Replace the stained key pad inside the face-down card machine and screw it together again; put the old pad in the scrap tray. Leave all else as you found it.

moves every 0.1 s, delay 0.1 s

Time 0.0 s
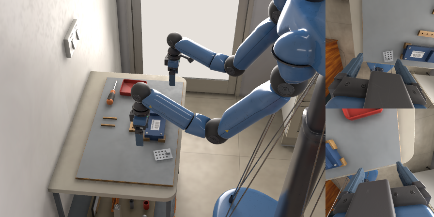C542 R514840689500600500517500599094e581788646 L479817565500600500517500599094e550782537

hold
B502498501
B506494504
B513488509
B519483513
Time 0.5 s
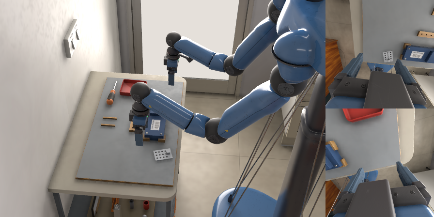C542 R509840691500600500515500599094e578788649 L477817566500600500515500599094e548782539

B524478516
B527475518
B530473520
B531472521
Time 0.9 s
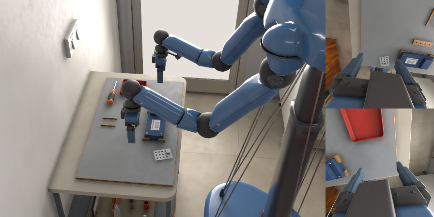C542 R491841698500600500509500600094e563788659 L466817571500600500509500600094e540782547

B530472521
B528474520
B524477517
B520481514
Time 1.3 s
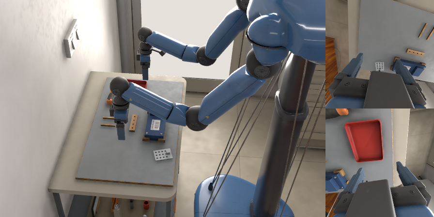C542 R473841703500600500503500600094e547788668 L455818575500600500503500600094e531782556

B516486511
B510491507
hold
hold
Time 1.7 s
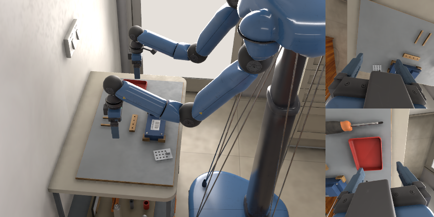C542 R468841704500600500501500600094e541788672 L452818576500600500501500600094e527782559

hold
hold
hold
hold
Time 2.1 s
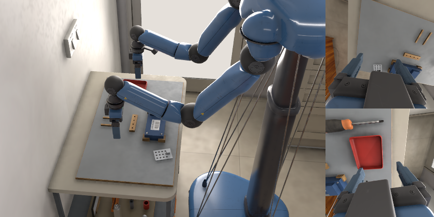C542 R469840703500600500501500600094e542788671 L453817575500600500501500600094e528782558

R495499499500505500460
R492496495500511500460
R487492491500520500460
R482489489500528500500
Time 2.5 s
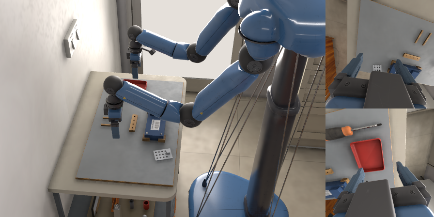C542 R465839702500600500519500598083e539786671 L453817576500600500501500600094e527782559

R478488488500531500460
R477489487500532500468
R477489487500532500500
R477488488500532500500
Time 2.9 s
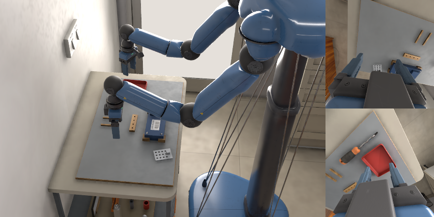C542 R455834696500600500563500578050e530782671 L453817576500600500501500600094e527782559

R477488488500532500500 L501499500
R478488487500532501500
R478488487500532501500
R477488487500533500500
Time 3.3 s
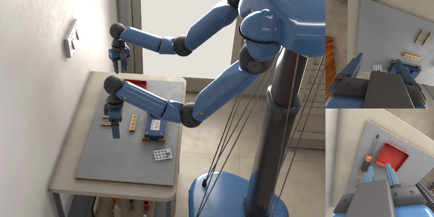C542 R443828690500600500595500532036e522776670 L453817576500600500501500600094e527782559

R477488488500532500500
R479489489500529501500
R485492491500523501500
R491495495500515500500
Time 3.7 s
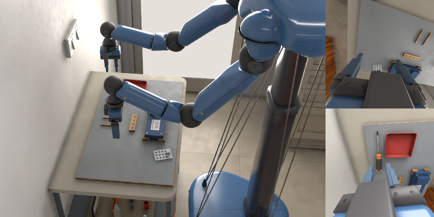C542 R435824686500600500600500496036e514769669 L453817576500600500501500600094e527782559

R496497498499507500500
hold
hold
R500500500
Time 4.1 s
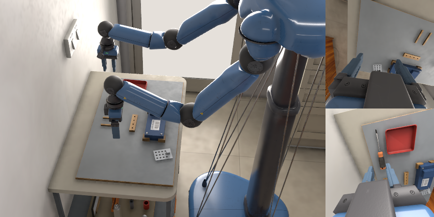C542 R434824685500600499599500490036e512767669 L453817576500600500501500600094e527782559

L500500500
R500504499e500505499 L500504500e500505500
R500512500e500513499 L500512500e500512500
R501519500e501519500 L500519500e500519500
R500524500e501521500 L500524500e501521500
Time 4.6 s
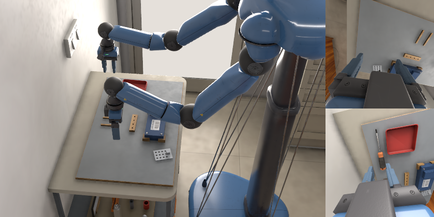C542 R434828685500600500599500490036e512772669 L453821576500600500501500600094e527787559

R500525500e500521499 L500525500e501521500
R500522500e500520500 L500522500e501521500
R500520500e500520500 L501520500e500520500
R500518500e500520500 L501519500e500520500
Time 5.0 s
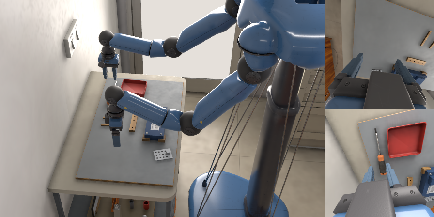C542 R434840685500600499599500490036e512781669 L453833576500600500501500600094e528796559

R500515500e500521500 L501515500e499520500
R500508500e500515500 L500507500e498514500
hold
hold
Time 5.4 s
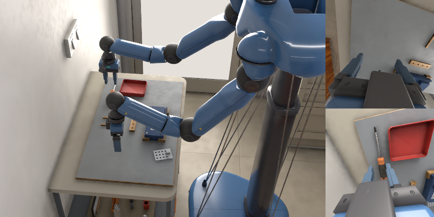C542 R434844685500600500599500490036e512788669 L453837576500600500501500600094e527802559

hold
hold
R502506499501500500500
R502512499
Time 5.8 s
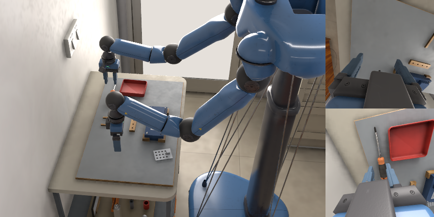C542 R434844685500600500599500490036e513788669 L453837576500600500501500600094e527802559

R502515499
R502513499
R502508499
hold
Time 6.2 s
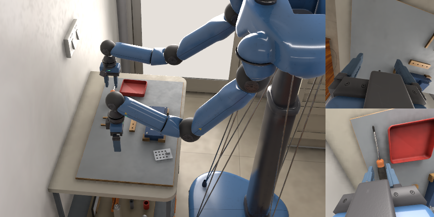C542 R435850685500600500599500490036e513789668 L453837576500600500501500600094e527802559

hold
hold
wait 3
R501499500
hold
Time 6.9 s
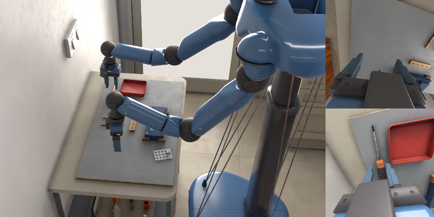C542 R435850685500600500599500490036e514789668 L453837576500600500501500600094e527802559

hold
hold
R501507500
R501514500
R501518500
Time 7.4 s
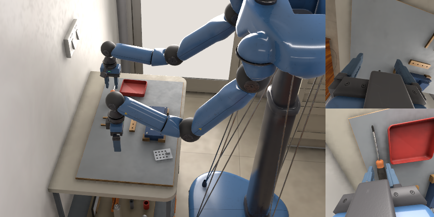C542 R436852685500600500599500490036e514789668 L453837576500600500501500600094e527802559

R501519501
R501518501
R500514500
R500507499
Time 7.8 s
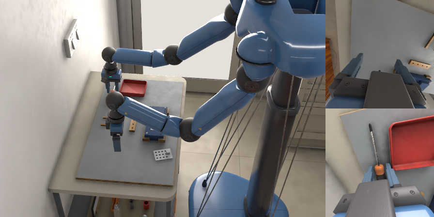C542 R436860685500600500599500490036e513788669 L453837576500600500501500600094e527802559

hold
R501500500
R501500500500500500464
hold
hold
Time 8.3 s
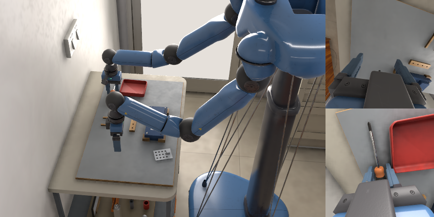C542 R436861685500600500599500490036e513788669 L453837576500600500501500600094e527802559

hold
hold
hold
hold
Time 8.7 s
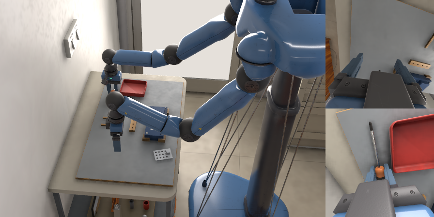C542 R436861685500600500599500490026e513788669 L453837576500600500501500600094e527802559

hold
hold
R500497500 L500497500
R500491500e500492500 L500492500e500492500
R500484500e500483500 L501484500e501484500
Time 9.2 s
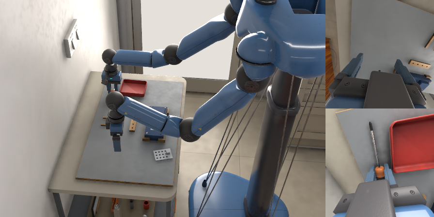C542 R436861685500600500599500490026e513787669 L453836576500600500501500600094e527800559

R500477500e501480500 L501478499e500479500
R501473500e502482500 L501475499e499479500
R501476500e501482500 L501476500e499480500
R501480500e500481500 L500480500e500481500
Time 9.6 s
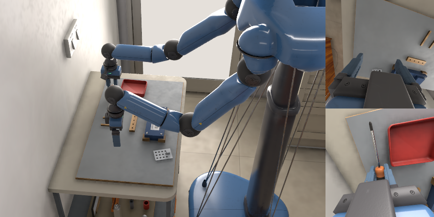C542 R436850685500600500599500490026e513778669 L453826575500600500501500600094e527791559

R500480500e500480500 L500481500e500481500
R499480500e500480500 L500480500e500480500
R500481500e500480500 L501482500e501481500
R501480500e500481500 L501481500e500481500
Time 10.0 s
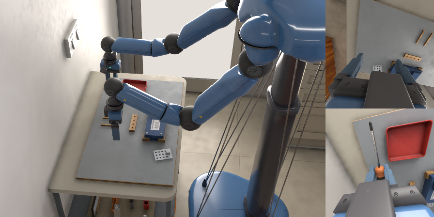C542 R436842685500600500599500490026e513770669 L453818576500600500501500600094e527783559

R501480500e500481500 L500480500e500480500
R500481500e500480500 L500480500e500480500
R500481500e500480500 L500481500e501480500
R500480500e500480500 L500481500e501480500
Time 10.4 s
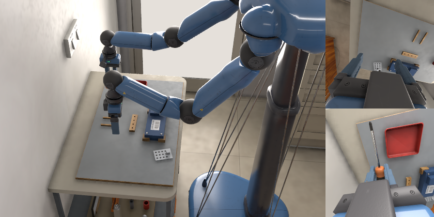C542 R436833685500600500599500490026e513761669 L453809576500600500501500600094e527774559

R500483500e500480500 L501484500e501481500
R500489500e499483500 L501490500e502485500
Re500492500
hold
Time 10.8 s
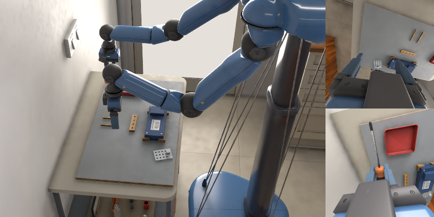C542 R436827685500600500599500490026e513754669 L453803576500600500501500600094e527768559

hold
hold
hold
R505499493496500501500 L500499505502504502462
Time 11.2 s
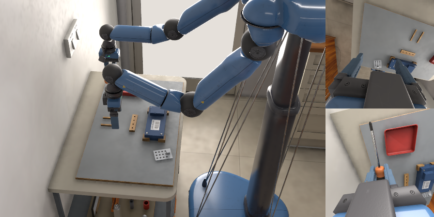C542 R436827685500600500599500490026e513754669 L453804576500600500501500600094e527768559

R510499486491500501500 L500499512504509504500
R515499480486500501500 L500500520506515506500
R518498476483500502500 L500500527508520507500
R519499475482500502500 L500501530509522508500
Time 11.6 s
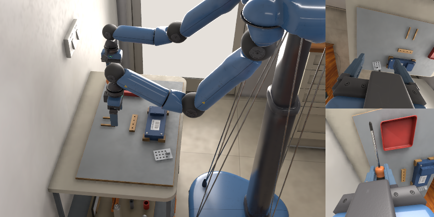C542 R442827676498598481599501490026e520761669 L452804584493599510523492597064e530770559

R519499474481500501500 L499500531510523509500
R518498474481500501500 L500500532510523509500
R518498474481500502500 L500501531510523509500
R519497474481500502500 L500500531510523509500
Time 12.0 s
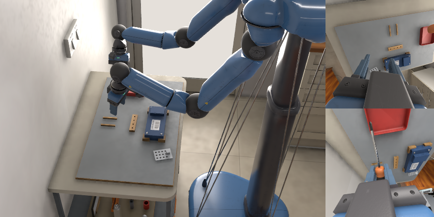C542 R449827666495590457599500489026e529768669 L452804597487596526553485583056e534771560

R518497475482500501500 L501500531510523509500
R515498479485499501500 L501500532510523508500
R511498485489500501500 L501500532510523508500
R506499492494500501500 L501499531510523509500
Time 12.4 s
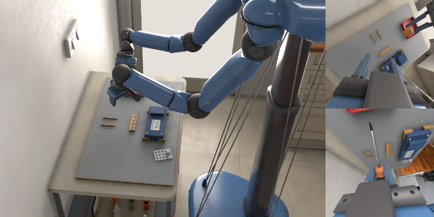C542 R456826656494577437600500490026e536772669 L453804611488589545581483556056e534771561

L501499530510523509500
L502499530510523509500
L503499531510523509500
L503500530509522509500
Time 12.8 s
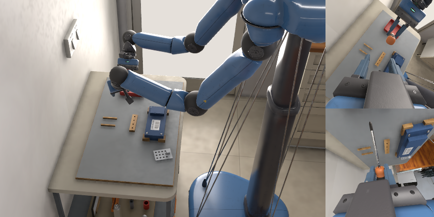C542 R456826655493575434599501490026e536772669 L454804626497578562598490517056e530769564

L502499528509521508500
L502499521507517506500
L502499514505511505500
hold
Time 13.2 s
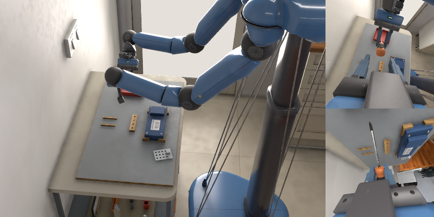C542 R456826655493575434599500490026e536772669 L454804635506572570600499492056e525765567

L501500501
L500499500500500500500
hold
hold
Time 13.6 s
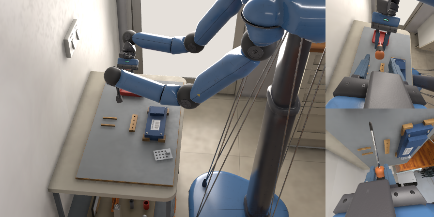C542 R457826655493575434599501490026e536772669 L454804636507571570599500490056e525765567

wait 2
L501499499
hold
L501500499
L501500499
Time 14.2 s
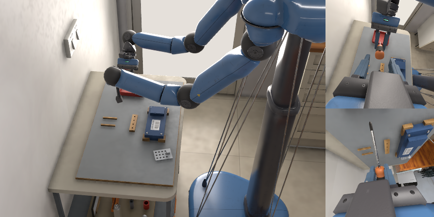C542 R457826655493575434599500490026e536772669 L455804636507571570599500490056e525765567

hold
hold
L501507507
L502514515500501500500
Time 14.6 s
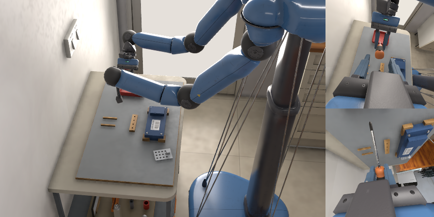C542 R457826655493575434599500490026e536772669 L455806637507571570599500490056e525765567

L502519521
L502522523
L502523523
L502520521
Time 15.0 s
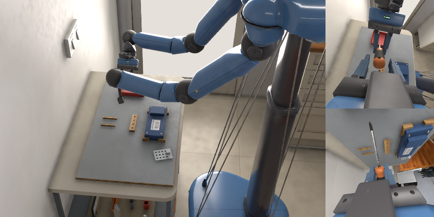C542 R456826655493575434599500490026e536772669 L456816648508571570599500489056e523761572

L502517517
L502514514
L501508507
hold
